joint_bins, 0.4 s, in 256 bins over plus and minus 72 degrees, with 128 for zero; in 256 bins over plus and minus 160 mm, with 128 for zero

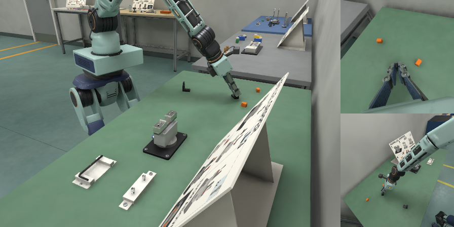R joints 6 47 30 103 24 10 -72, 589 274 39, 30 49 -82, 85 -52 0, 8. Torso joints 385. Base. Camera 1091 -593 455, -64 61 -48, 69 72 0

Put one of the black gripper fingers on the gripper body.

130 111 124 132 130 139 137 1 128 128 128 128
